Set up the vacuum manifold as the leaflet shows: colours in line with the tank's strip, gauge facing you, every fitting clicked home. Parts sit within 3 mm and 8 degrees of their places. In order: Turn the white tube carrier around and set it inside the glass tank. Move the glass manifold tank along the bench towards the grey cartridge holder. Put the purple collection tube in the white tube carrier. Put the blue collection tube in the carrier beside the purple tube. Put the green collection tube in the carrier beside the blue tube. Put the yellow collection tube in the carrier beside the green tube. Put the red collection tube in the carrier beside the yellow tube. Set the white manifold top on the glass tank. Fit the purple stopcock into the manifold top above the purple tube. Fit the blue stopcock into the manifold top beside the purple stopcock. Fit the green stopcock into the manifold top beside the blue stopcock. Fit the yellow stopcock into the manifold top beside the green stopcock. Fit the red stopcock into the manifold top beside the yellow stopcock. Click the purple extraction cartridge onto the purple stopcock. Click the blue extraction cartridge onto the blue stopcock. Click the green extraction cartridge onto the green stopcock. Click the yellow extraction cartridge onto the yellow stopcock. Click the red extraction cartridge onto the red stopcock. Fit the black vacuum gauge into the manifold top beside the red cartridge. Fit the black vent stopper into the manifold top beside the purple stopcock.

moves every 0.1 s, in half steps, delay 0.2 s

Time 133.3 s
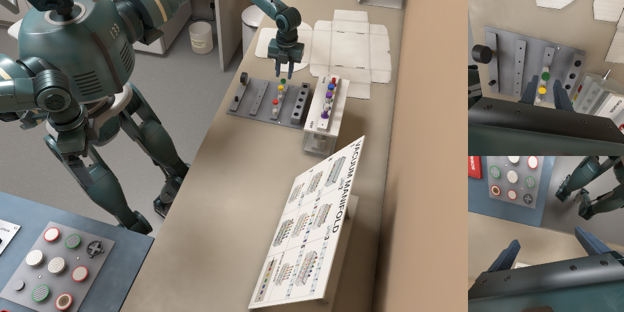C552 R413679381499600500485500599110e343610357 L537727507500600500595500468031e485660561

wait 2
L500520500
L500538500
L498544499
L497536501
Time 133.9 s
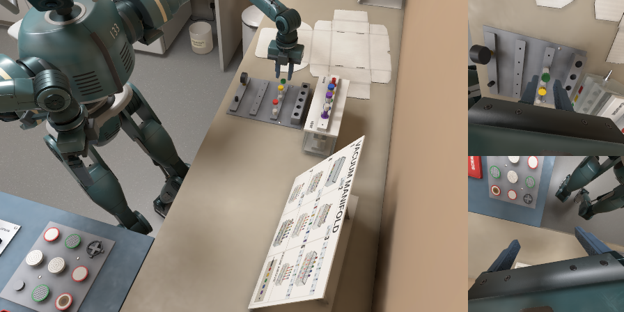C552 R413679381499600500485500599110e343610357 L537729507500600500595500468031e486660561

L499520502
hold
hold
L500500500500500500469
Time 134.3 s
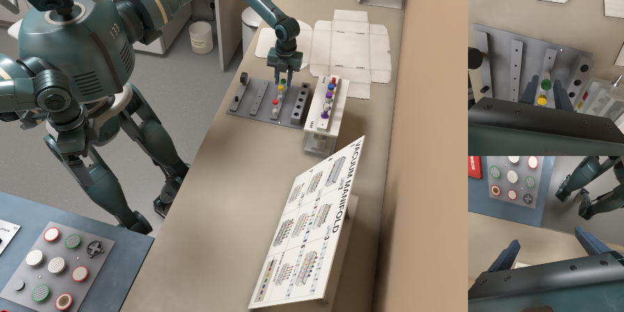C552 R413679381499600500485500599110e343610357 L536735508500600500595500468031e486662560

hold
hold
hold
hold
hold
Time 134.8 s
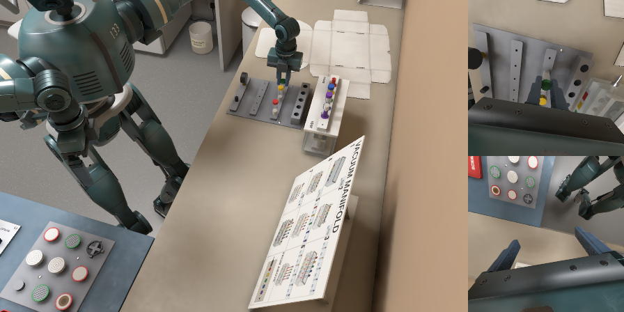C552 R413679381499600500485500599110e343610357 L536735508500600500595500468017e486662560

L501482498
L505462494
L516444479
L528434462
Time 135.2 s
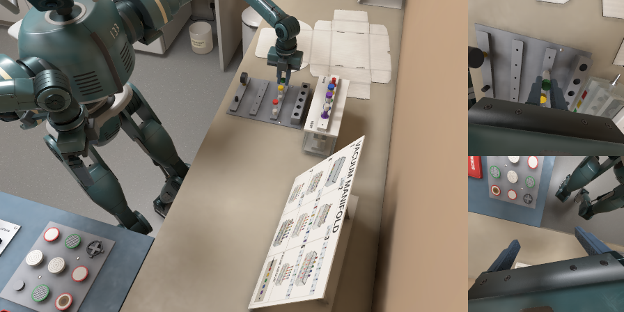C552 R413679381499600500485500599110e343610357 L537733507500600500595500468017e486662560

L539428447
L546430442
L548432438e547518435
L548434438e548508427
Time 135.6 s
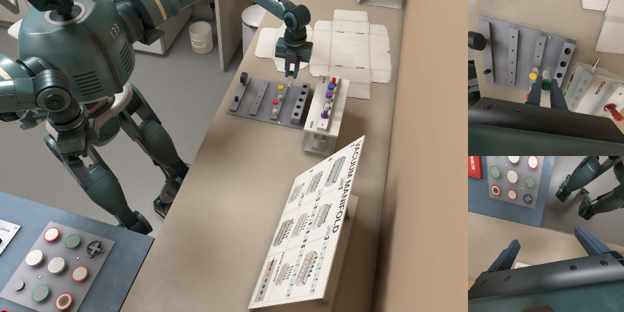C552 R413679381499600500485500599110e343610357 L543719499500600500595500468017e491664556

L548436436e547500420
L549438434
L552440433
L552444433501500498500
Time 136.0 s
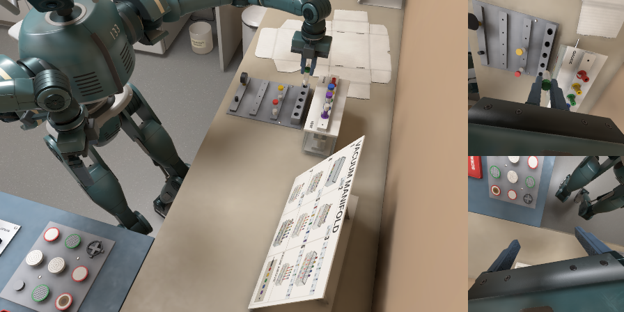C552 R413679381499600500485500599110e343610357 L553705486499600500595500468017e501667540

L550454437
L546466442
L532488457
L520508476
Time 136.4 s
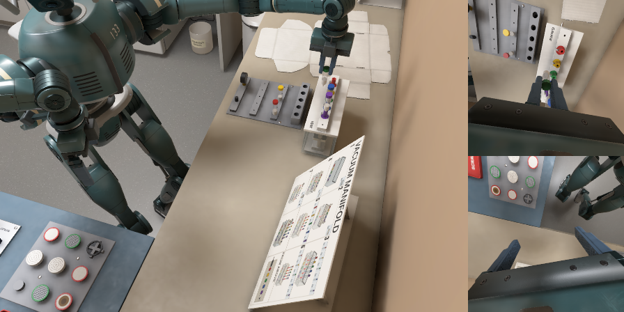C552 R413679381499600500485500599110e343610357 L564694472499600500595501469017e508663520

L510512492
hold
hold
hold
